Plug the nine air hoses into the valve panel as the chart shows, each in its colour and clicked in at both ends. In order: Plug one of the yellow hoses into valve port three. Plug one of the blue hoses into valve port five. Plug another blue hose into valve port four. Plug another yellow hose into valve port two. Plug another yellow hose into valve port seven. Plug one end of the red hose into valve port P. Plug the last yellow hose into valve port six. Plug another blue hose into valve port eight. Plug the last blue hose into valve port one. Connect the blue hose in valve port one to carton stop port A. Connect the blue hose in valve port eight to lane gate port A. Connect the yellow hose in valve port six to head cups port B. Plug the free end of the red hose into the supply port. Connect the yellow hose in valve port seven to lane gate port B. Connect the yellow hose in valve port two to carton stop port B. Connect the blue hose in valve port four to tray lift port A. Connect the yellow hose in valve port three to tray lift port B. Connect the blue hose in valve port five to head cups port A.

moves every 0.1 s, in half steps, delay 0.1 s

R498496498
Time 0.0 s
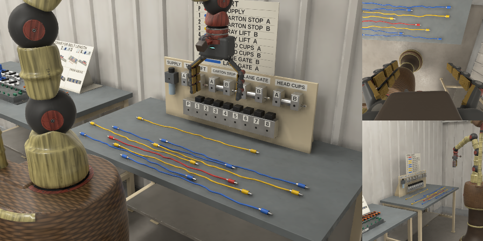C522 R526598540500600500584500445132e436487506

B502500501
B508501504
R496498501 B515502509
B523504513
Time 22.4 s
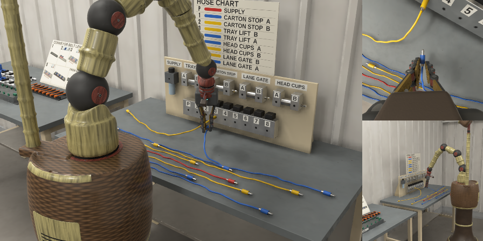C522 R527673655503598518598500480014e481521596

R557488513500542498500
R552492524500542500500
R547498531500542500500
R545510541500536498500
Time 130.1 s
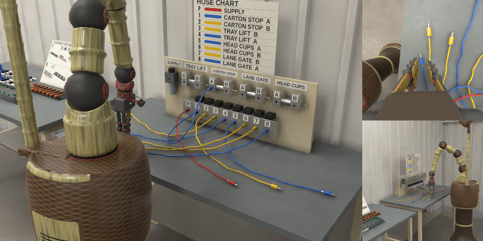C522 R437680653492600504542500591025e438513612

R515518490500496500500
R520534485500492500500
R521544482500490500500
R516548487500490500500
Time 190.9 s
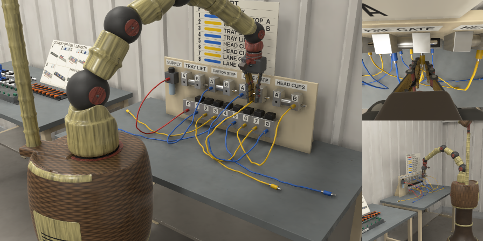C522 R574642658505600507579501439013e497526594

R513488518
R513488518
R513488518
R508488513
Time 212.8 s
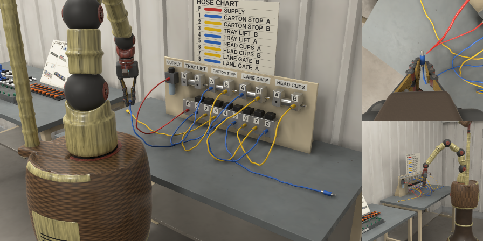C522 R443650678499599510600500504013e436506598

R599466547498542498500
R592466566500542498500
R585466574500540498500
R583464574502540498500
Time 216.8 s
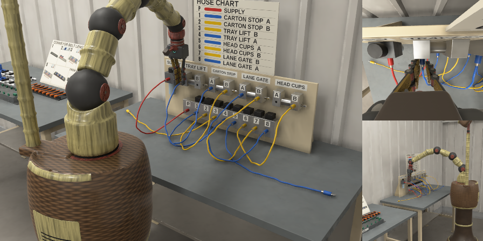C522 R497641723505599509579501439020e460531625

hold
R499496494
R492482485
R478470473
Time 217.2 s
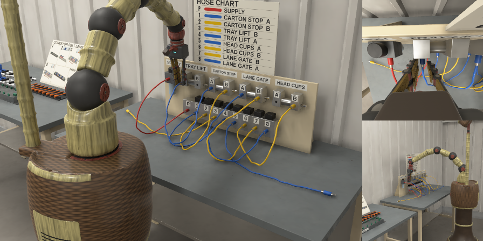C522 R496642723505599509579501439025e460531625

R454482463500494500500
R431510460500484500500
R424536480498472500500
R428544505498464500500
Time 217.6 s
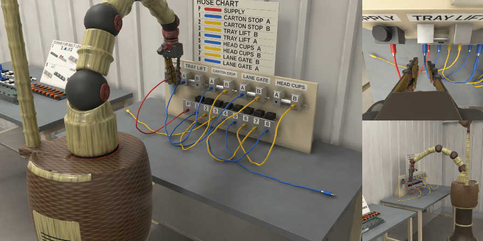C522 R488640717505599509582501443025e455524620

R433550523498460500500
R438550528498460500500
R438546528500460500500
R438546528500458500500
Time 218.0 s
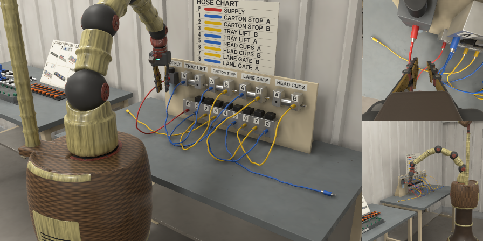C522 R474650721503600509594500466025e450528625

R438546530500458502500
R439546534500458502500
R439548534500460500500
R439548534502460500500
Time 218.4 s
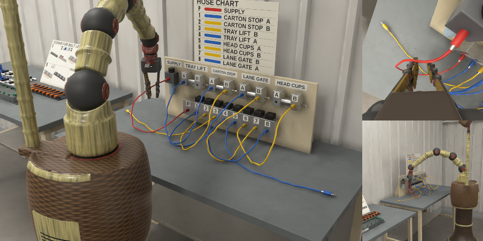C522 R462660727500600509600500494025e446536632

R441546534502460500500
R441544534502460500500
R443544533500462500500
R446540531500466502500
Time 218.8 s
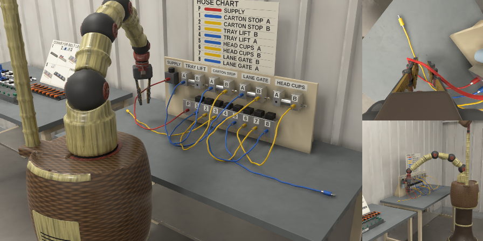C522 R449670735499600508598500522025e441546639

R457532523502478502500
R468522517502490502500
R481508507
hold
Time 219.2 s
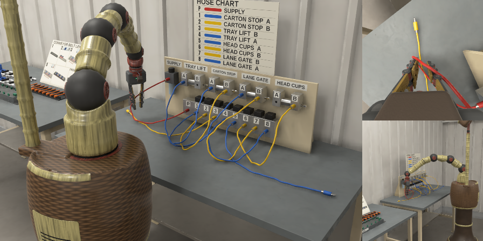C522 R440677740497600508593500538025e437555643

R500496498
hold
R504496497
hold
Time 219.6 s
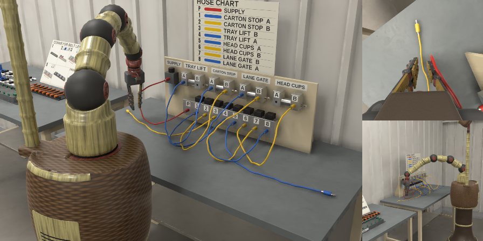C522 R439678741496600508592500538025e436556644

hold
R503496495
hold
hold
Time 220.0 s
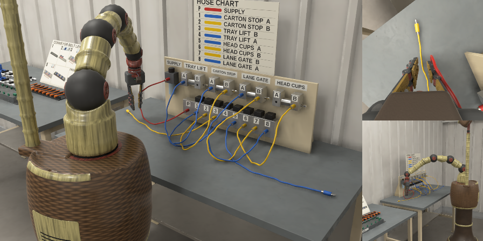C522 R439678741496600508593500538025e436556644

hold
B500501500
B502509500
B506523500
B511539500
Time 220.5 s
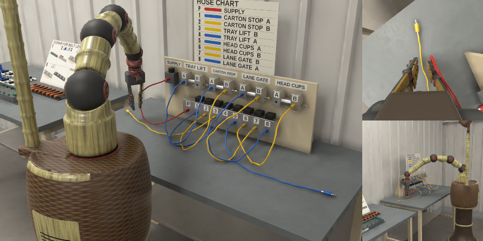C522 R439678741496600508593500538025e435556644

B513549500
B514551500
B512544501
B509531501
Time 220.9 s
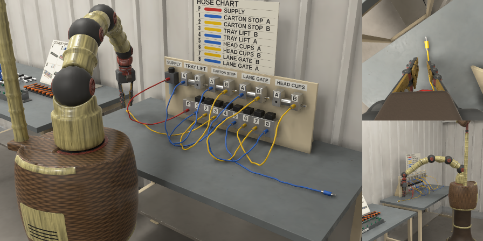C522 R424679753497600508593500538025e421556656

hold
hold
hold
hold
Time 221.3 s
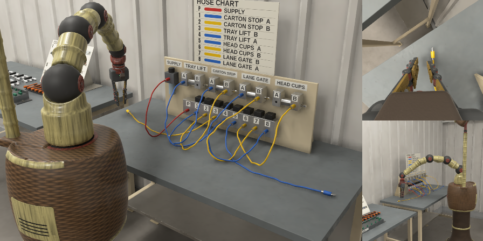C522 R418678757497600508592500538025e415554660

hold
hold
Re498508511
hold
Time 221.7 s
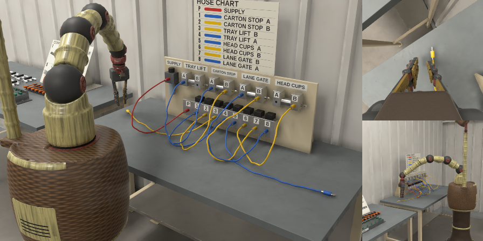C522 R417678758496600508592500538025e415556660

hold
hold
R502496498
R511496508
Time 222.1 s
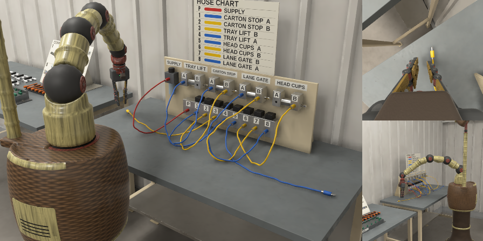C522 R418678758496600508592500538025e415555661

R524494521
R538494532
R540500536
R533506531
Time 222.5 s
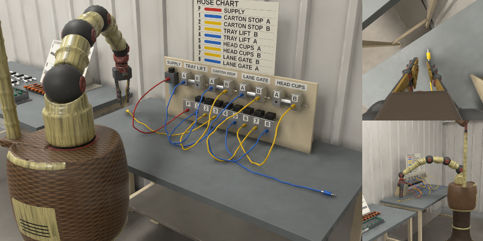C522 R422678762496600508592500538025e417559662

R521512519
hold
R504498499
hold
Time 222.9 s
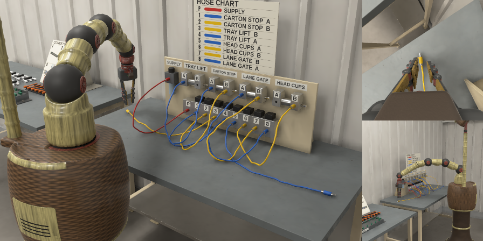C522 R427680767496600508592501538025e420567665

R501496496
hold
hold
hold
